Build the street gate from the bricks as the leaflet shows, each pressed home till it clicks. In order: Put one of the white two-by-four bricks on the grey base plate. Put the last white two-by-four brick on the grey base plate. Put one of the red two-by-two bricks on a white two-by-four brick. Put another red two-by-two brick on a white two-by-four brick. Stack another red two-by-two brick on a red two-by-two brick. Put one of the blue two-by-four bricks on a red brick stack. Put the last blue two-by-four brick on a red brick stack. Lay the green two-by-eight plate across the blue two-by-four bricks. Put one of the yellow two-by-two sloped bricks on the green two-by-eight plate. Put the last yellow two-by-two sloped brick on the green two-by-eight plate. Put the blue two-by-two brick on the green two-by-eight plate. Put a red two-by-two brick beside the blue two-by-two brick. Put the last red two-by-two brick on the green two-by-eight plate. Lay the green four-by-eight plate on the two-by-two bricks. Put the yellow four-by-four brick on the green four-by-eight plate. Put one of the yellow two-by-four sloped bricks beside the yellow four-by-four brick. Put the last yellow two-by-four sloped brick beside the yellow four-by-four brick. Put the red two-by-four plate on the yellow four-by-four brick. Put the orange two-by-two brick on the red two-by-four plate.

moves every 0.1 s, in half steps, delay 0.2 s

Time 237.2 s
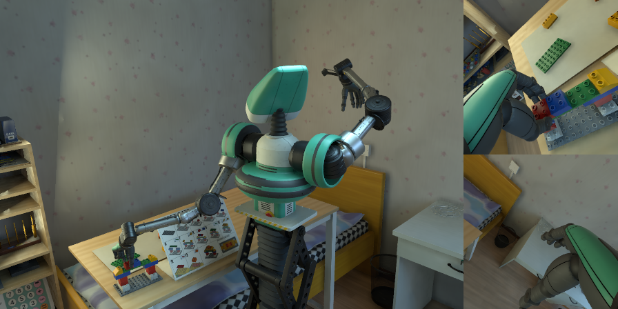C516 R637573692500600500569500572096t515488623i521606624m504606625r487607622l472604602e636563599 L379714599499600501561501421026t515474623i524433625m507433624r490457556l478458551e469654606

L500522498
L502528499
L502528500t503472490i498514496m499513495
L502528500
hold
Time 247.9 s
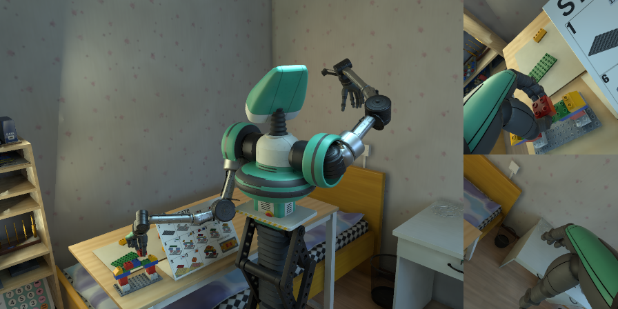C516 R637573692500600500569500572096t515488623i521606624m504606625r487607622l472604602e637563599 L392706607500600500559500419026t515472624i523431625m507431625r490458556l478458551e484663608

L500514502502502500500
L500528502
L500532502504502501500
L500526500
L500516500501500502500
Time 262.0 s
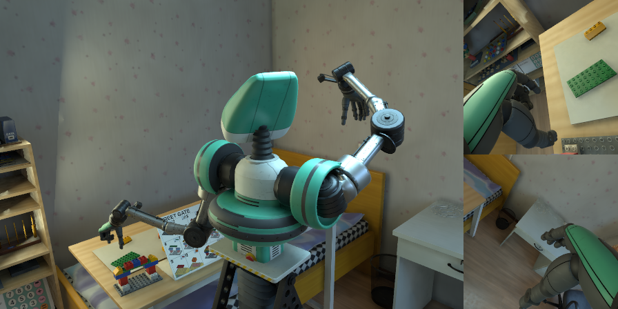C516 R615573616500600500569500572096t515488623i521606624m504606625r487607622l472604602e615563522 L362704620499600501581501442047t514495623i515411624m506457575r490460566l479461560e460669577

L497568590
L497564583500498500500
L496556575
L498544559
L500532545
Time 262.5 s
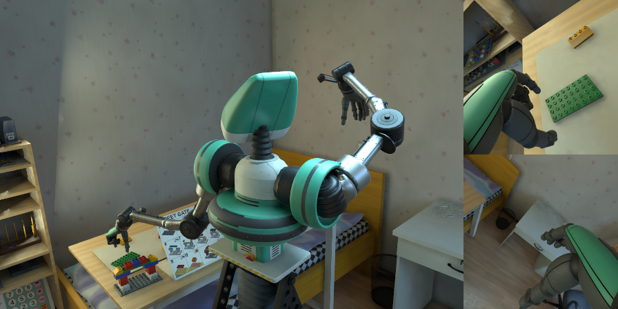C516 R615573615500600500569500572096t515488623i521606624m504606625r487607622l472604602e615563522 L360720641501600500582499442047t514495623i515411624m506457575r490460566l479461560e454664587

L498518524
hold
hold
hold
hold
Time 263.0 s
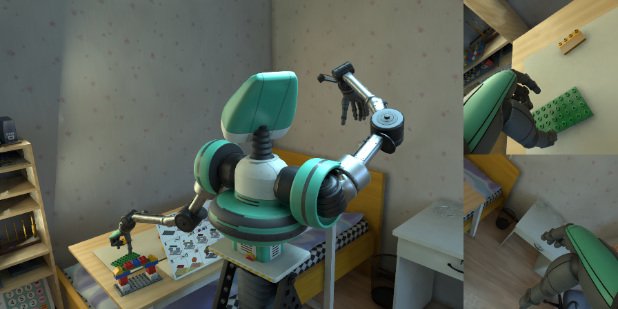C516 R615573615500600500569500572096t515488623i521606624m504606625r487607622l472604602e615563522 L360725647500600500582500442047t514495623i515411624m506457575r490460566l479461560e451661591

L502518500
L502536500
L502546499
L500542498
L500540498
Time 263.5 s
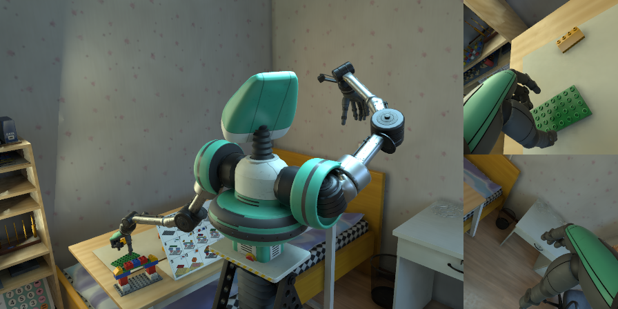C516 R615573615500600500569500572096t515488623i521606624m504606625r487607622l472604602e615563522 L360730647500600500582500442047t514495623i515411624m506457575r490460566l479461560e450660591

L500534500
L500524500
L500518500
L502514499
hold
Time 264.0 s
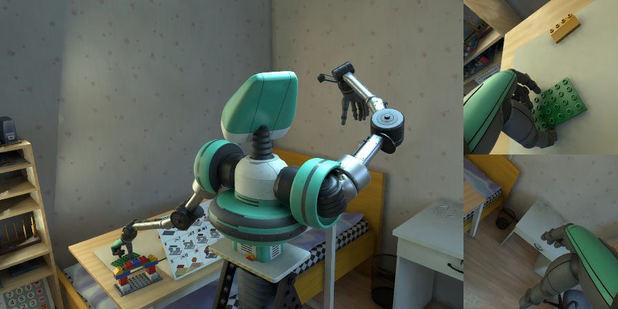C516 R615573615500600500569500572096t515488623i521606624m504606625r487607622l472604602e615563522 L360737647500600501582501442047t514495623i515412624m506457575r490460566l479461560e447658591

hold
hold
Lt501498496i500505491
Lt502492489i501511484
Lt502489484i501511485
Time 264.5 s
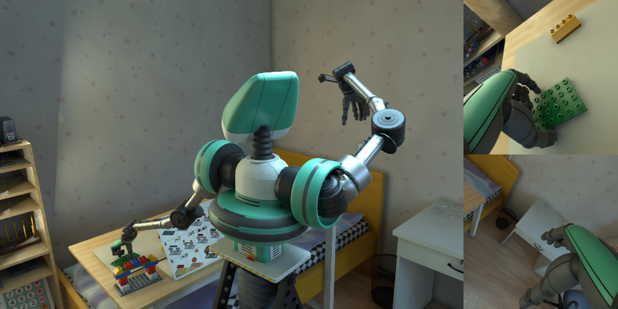C516 R616573615500600500569500572096t515488623i521606624m504606625r487607622l472604602e615563522 L360737647499600501582501442046t514495623i515411624m506457575r490460566l479461560e446658591

Lt502490487i500503492
Lt499498502i499502503m500500499
Lt498499507i501508503m500500497r500500498l500499498
Lt498497505i502511499r500500497l501500497
Lt500492497i502509494m500500497l501500497
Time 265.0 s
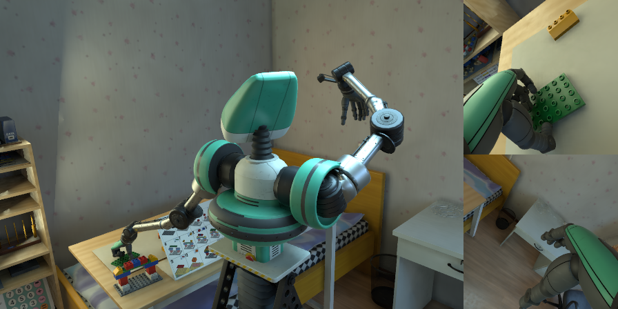C516 R615573615500600500569500572096t515488623i521606624m504606625r487607622l472604602e615563522 L360738647500600500582500442035t516488614i515419612m506457573r490460566l478461559e446658591

Lm500500497r500500497l501500498
Lt500492496i500506497m500500497r500500497l500499498
Lt500491497m500500497
Lt500489496i501508497m500500497r500499498l500499498
L500490500t501489497i501509497r500499498l500499498
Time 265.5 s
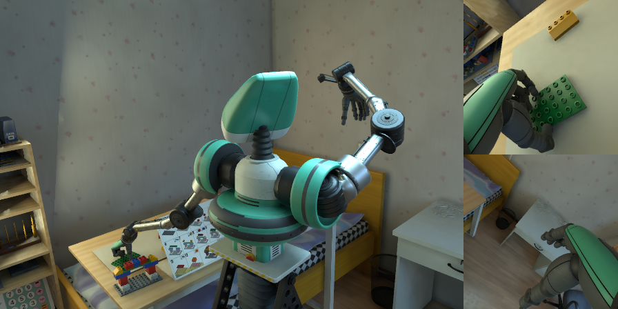C516 R615573615500600500569500572096t515488623i521606624m504606625r487607622l472604602e615563522 L360739647500600500582500442033t515487612i516422608m506457569r490460561l479460555e446658591

L500478500i502510496m500499498r500499498
L500468500t502488497i502511496m500499498r500499498l500499498e520510503
L500460498
L504448491500504500500t502486497i502512496m500499498r500499498
L509432480500508500500
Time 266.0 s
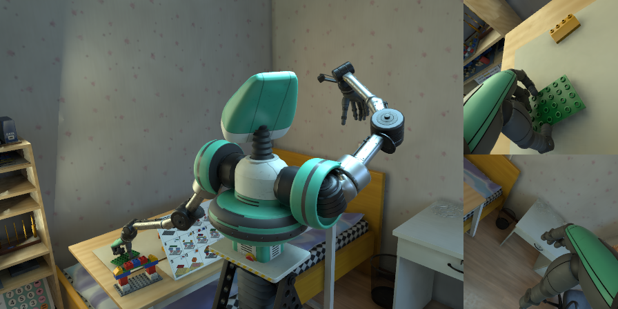C516 R615573615500600500569500572096t515488623i521606624m504606625r487607622l472604602e615563522 L360734647500600500582500442034t515487611i516422608m506456565r490458558l478459553e449660591

L519416463500514500500
L527406449500516500500
L533402440500516500500t501485497m500500499r499499499l500500499
L532404436500516498500
L535414430500516498500
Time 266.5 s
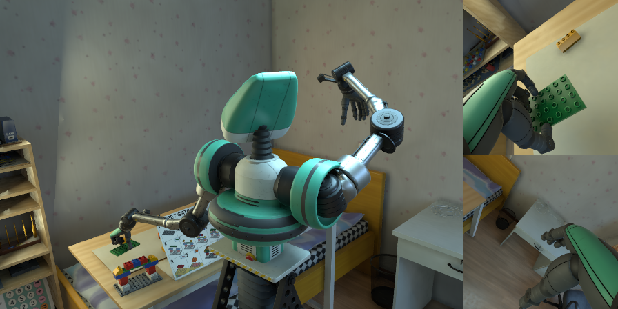C516 R615573615500600500569500572096t515488623i521606624m504606625r487607622l472604602e615563522 L365715639499600500576501435034t515487611i517422608m506455564r490458557l478458552e459667583

L539430423499516498500e525516457
L546468410499516498500e537518447
L550502403500518498500e545518439
L550526403500516498500e548516435
L543530414500514498500e546510445
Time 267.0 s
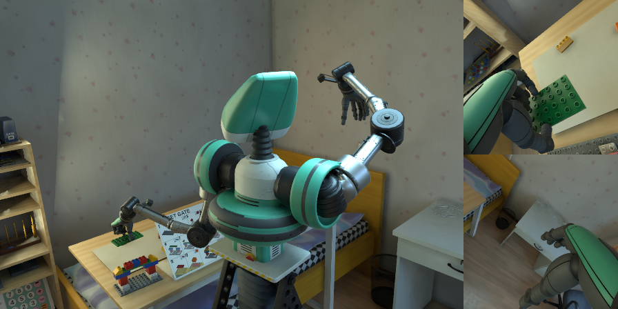C516 R615573615500600500569500572096t515488623i521606624m504606625r487607622l472604602e615563522 L375700620499600500567501426034t515487611i517422608m506455563r490457556l478458551e468672571

L533528432499512498500e538506470
L524520452499508498500e532502495
L514512475e519502505
L506506491500502500500e509500504
Lt503485497
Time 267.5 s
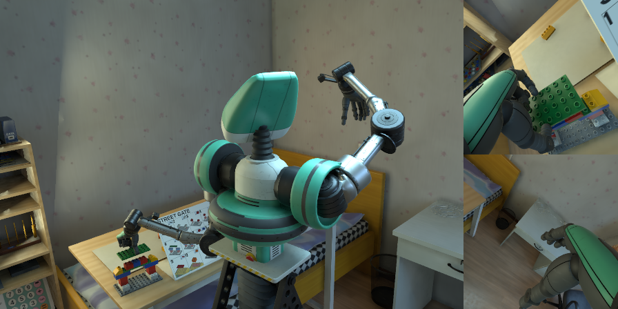C516 R615573615500600500569500572096t515488623i521606624m504606625r487607622l472604602e615563522 L385706603500600500559500419034t515487611i517422608m506455563r490457556l478458551e478673565

hold
hold
L500510498
L500522498498498500500e507500514
L500526498e509500523
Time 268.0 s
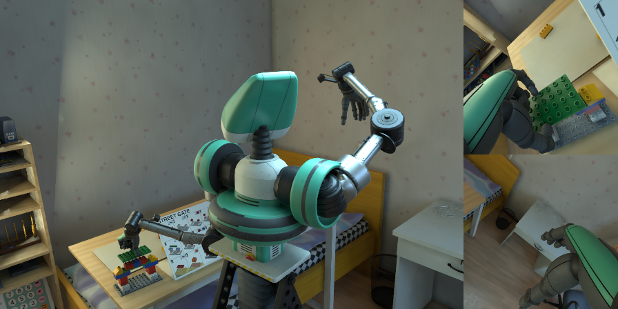C516 R615573615500600500569500572096t515488623i521606624m504606625r487607622l472604602e615563522 L385706603500600500559500419034t516487611i517422608m506455563r490457556l478458551e478673565

L500522500e509500525
hold
L500506500
hold
L500500500
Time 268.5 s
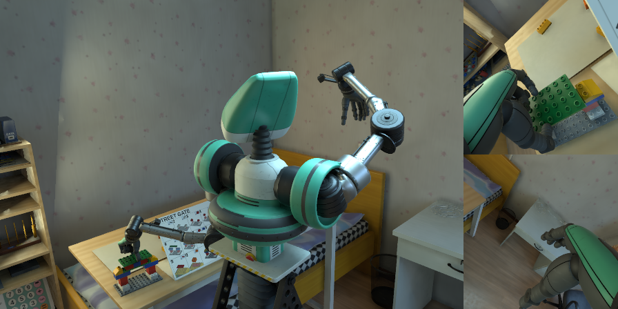C516 R615573616500600500569500572096t515488623i521606624m504606625r487607622l472604602e615563522 L385711602500600499559499420034t516487611i517422608m506455563r490457556l478458551e480673569

L500498500
L500500500
L502502500
L502504500500502500500
L502506500
L498506500
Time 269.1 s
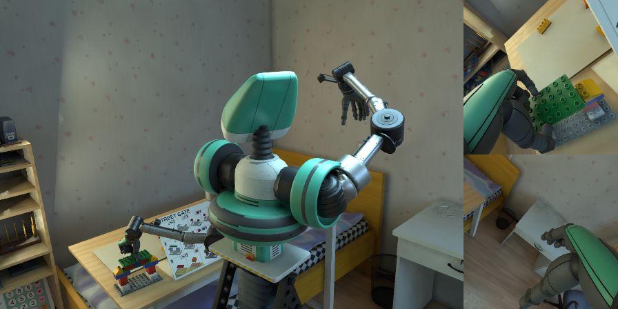C516 R615573615500600500569500572096t515488623i521606624m504606625r487607622l472604602e615563522 L385712602500600499559499420034t516487611i517422608m506455563r490457556l478458551e480673569

L496506499
L496506499
L500510500
L502510500
hold
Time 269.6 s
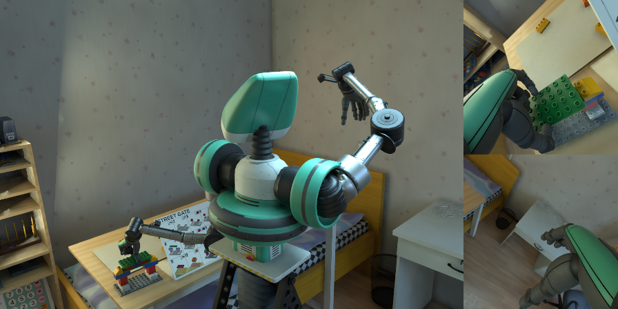C516 R615573615500600500569500572096t515488623i521606624m504606625r487607622l472604602e615563522 L385713602500600499559500419034t516488611i517423607m506455563r490457556l478458551e479673568

hold
hold
L502510500t503480496i502516494
L502512499t503479496i502517494
L502518499
L503524497
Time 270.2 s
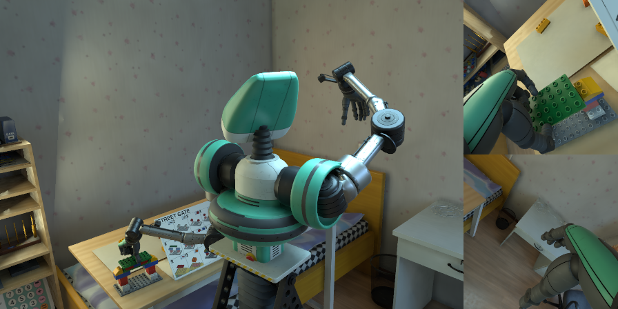C516 R615573615500600500569500572096t515488623i521606624m504606625r487607622l472604602e615563522 L385713602499600499559500419034t516488611i516423607m506455563r490457556l478458551e479673568

L503530495
L505536495t501478494i502516496
hold
L505532495t501477495
hold
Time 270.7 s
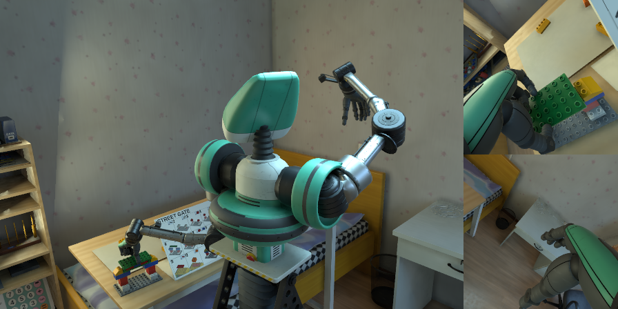C516 R616573615500600500569500572096t515488623i521606624m504606625r487607622l472604602e615563522 L385714602498600500559501419035t516488610i516423604m506455563r490457556l478458551e480673568

hold
L503530497492500492500
L503532497486500489500
L503534497486500490500
L503536495
L505536495497502495500
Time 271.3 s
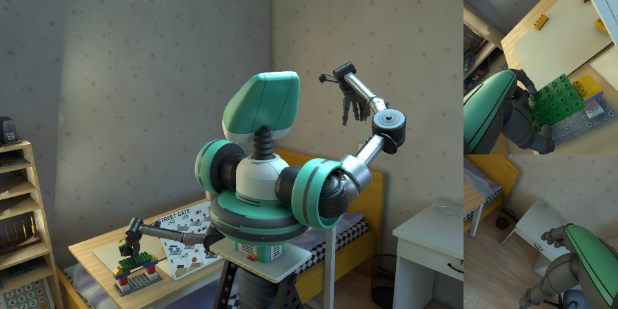C516 R616573615500600500569500572096t515488623i521606624m504606625r487607622l472604602e615563522 L385715603502600495559495419035t515489610i516423604m506455563r490457556l478458551e478673569

hold
hold
L503512495502500500500t501483498i502512499
L503492497509500504500t500494500i500505500e518502500
L500486498t500501500i500500501e514500503
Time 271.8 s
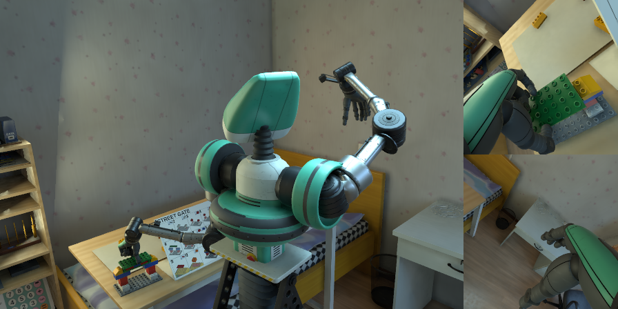C516 R616573615500600500569500572096t515488623i521606624m504606625r487607622l472604602e615563522 L385715602502600495559495419035t515488610i516423605m506455563r490457556l478458551e478673568

L500484500t500503501i499500501
L500486500t500503502i500498503
L502490499t500503504i499497506m500501502r500501501l500501501
Lt500500502i499497506m500501505r500500503l500500503
L500498500i499497504m500502507r500502506l500501503
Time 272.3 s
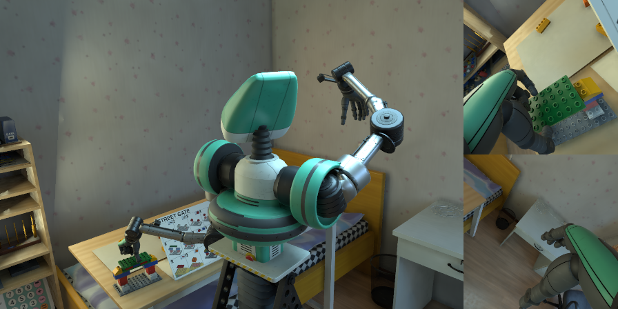C516 R615573615500600500569500572096t515488623i521606624m504606625r487607622l472604602e615563522 L385712602500600499559499419039t515491613i515420611m506456564r490458557l478459552e479673569

Lt500498500m500501507r500501503l501502506
Lm500500506r501503504
Lt500499500r500502503l500500503
L500494500r500501503l501500502
L500484500m500500501r500500502
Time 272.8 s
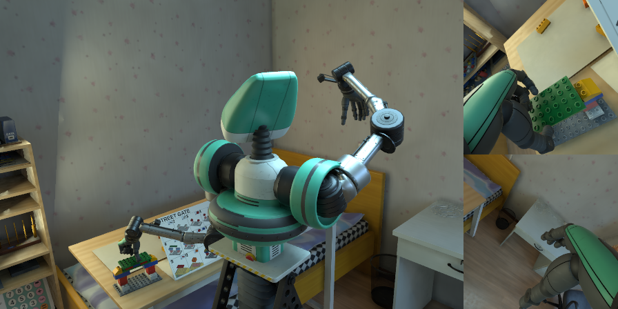C516 R615573615500600500569500572096t515488623i521606624m504606625r487607622l472604602e615563522 L385712602500600499559499419037t515489613i515418613m506456573r490461563l478461558e479673569

L500472500l501500501
L500464498r500499501l500500501
L498468500r500499501
hold
L500496500
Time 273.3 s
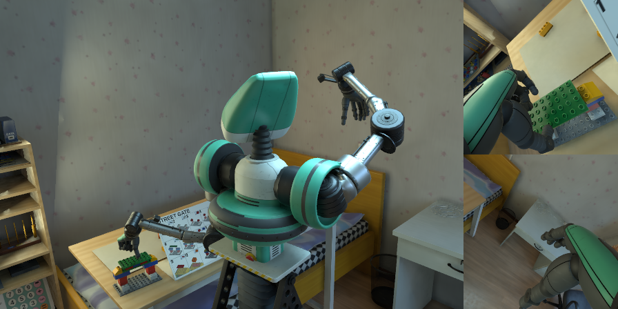C516 R615573615500600500569500572096t515488623i521606624m504606625r487607622l472604602e615563522 L385705602500600499559499419037t515489613i515418613m506457574r490460565l479461560e478673569

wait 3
Li500500501
Lt500502502i501497504m500500504
Lt502509508i503489510m499498521
Lt501516510i505482510m499478542
Lt499519507i505484506m500445544
Lt499514502i506490501m501447528
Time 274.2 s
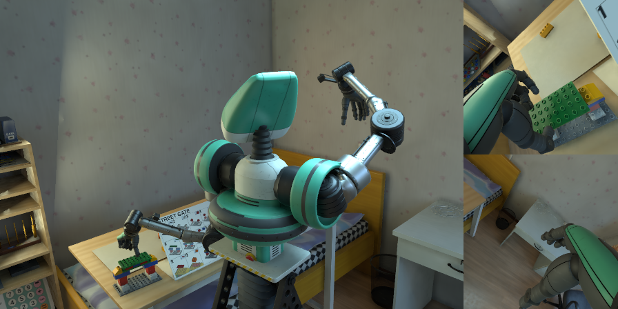C516 R615573615500600500569500572096t515488623i521606624m504606625r487607622l472604602e615563522 L385705602500600499559499419047t516495619i516409622m505457588r490460566l479461560e478673569

Lt500506500i504496500m501460509
Lt500502499m501482500
Li501499500
hold
hold
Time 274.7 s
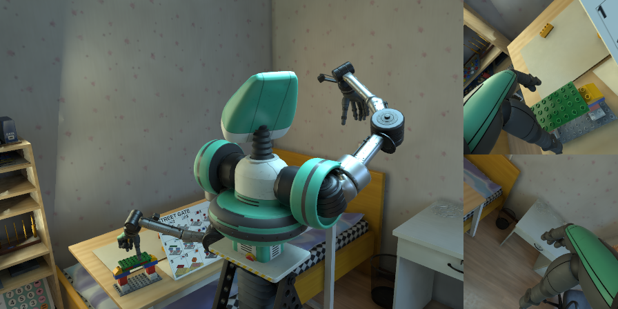C516 R615573615500600500569500572096t515488623i521606624m504606625r487607622l472604602e615563522 L385705602500600499559499419096t516511623i523395625m506394625r490460566l479461560e478673569

hold
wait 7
L500498502500502500500t500499501i500503501m500501500
L499494512500516500500t500489502i500509501m500507500
L498490524502530500500t500490501i500514501m500512500
L496486532502538500500t500493501i500505500m500512500
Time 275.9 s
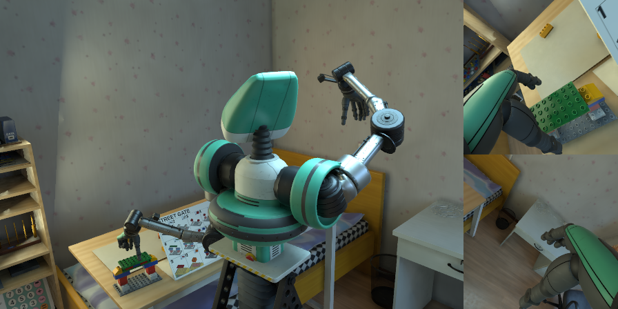C516 R615573615500600500569500572096t515488623i521606624m504606625r487607622l472604602e615563522 L385705603500600499556499417096t515509624i524398625m506396625r490460566l479461560e477673568

L496486534502540500500t500496500i500504500m500505500
L496486534500542500500t500497500i500501500e452492503
L496486534500540500500t500487501i500507501m500504500r500500499l500500498
L496488534500540500500t500499500i500499500m500501500r500500501l501500500
L496488534502540500500t500491500i500505500m500506500r500500499l500500499
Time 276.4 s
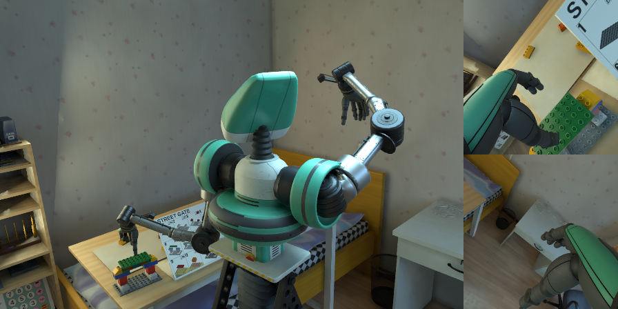C516 R615573615500600500569500572096t515488623i521606624m504606625r487607622l472604602e615563522 L384701612499600499525499403075t515497625i523408626m506406625r490460566l479461559e466672567

L494490534502540499500t500504499i500499499m500500501r500500501l500500501
L494490535502540499500m500499500
L494494535500540500500m500498500
L494494535500540500500
L492496535500540500500
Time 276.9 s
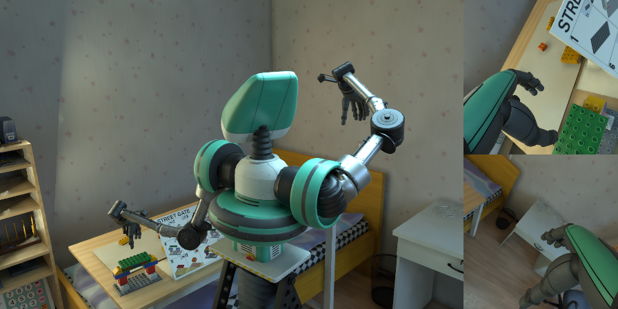C516 R615573615500600500569500572096t515488623i521606624m504606625r487607622l472604602e615563522 L382699621499600500490499401074t515497624i524409625m506408625r490460566l478461560e453667568

L492498535502540500500
L492500535502540500500
L492500535502540499500
L490500535502540499500
L490502535502540500500
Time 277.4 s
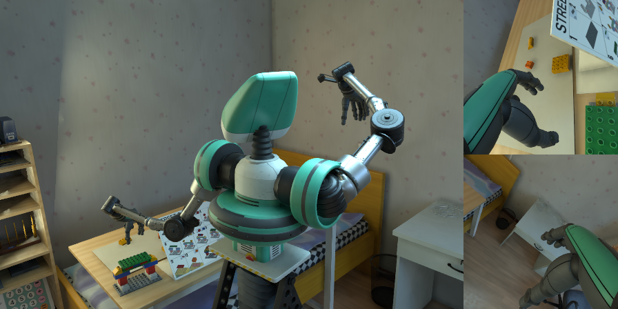C516 R615573615500600500569500572096t515488623i521606624m504606625r487607622l472604602e615563522 L380699629499600500456500410075t515498624i524409625m506408625r490460566l478461560e441660573

L490504535500540500500
L489504537500540500500
L490504535500540500500
L490502533502536500500
L493500521502522500500
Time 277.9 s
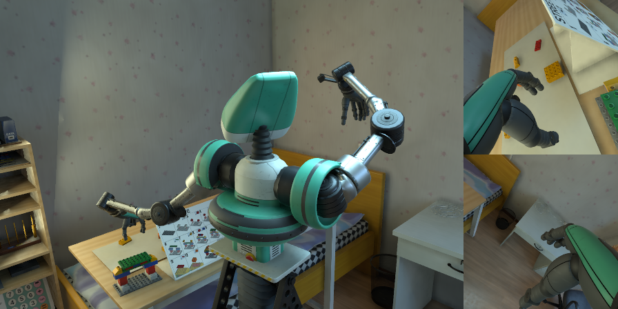C516 R615573615500600500569500572096t515488623i521606624m504606625r487607622l472604602e615563522 L377700638500600500428500431075t515498624i524409625m506408625r490460566l478461560e428646583

L498500508
hold
L500500498500500500500
hold
hold
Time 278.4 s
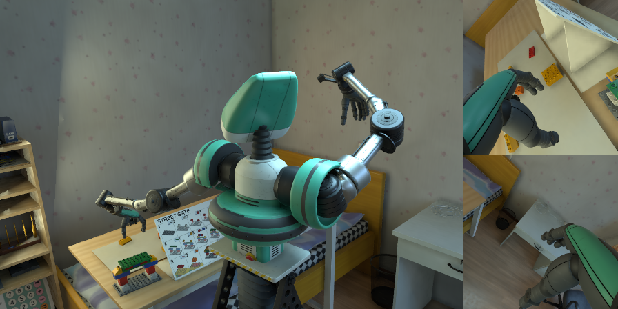C516 R615573615500600500569500572096t515488623i521606624m504606625r487607622l472604602e615563522 L377700641499600501421500438075t515498624i524409625m506408625r490460566l478461560e425640587

hold
B501504500
B505513500
L500500500 B509527500
B513539500
